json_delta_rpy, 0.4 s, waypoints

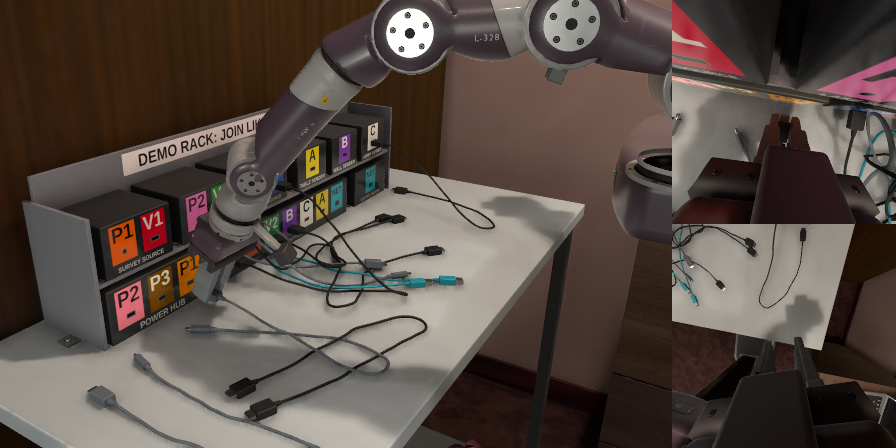R 333 -299 293, 27 11 -96, 35 -94 -1, 29. L 649 340 37, 43 -1 -90, -1 -100 0, 16. Base. Camera 38 977 490, 48 -79 -38, -85 -52 1

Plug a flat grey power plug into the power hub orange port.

{"right": {"position": {"x": 0.0, "y": 0.1, "z": 0.0}}, "left": {"position": {"x": -15.7, "y": -0.8, "z": -18.4}, "rotation": {"roll": 0.0, "pitch": 0.1, "yaw": 0.0}, "grip": 0.00}, "base": {"forward": 0.1, "left": 0.0, "turn_left": 0.0}}
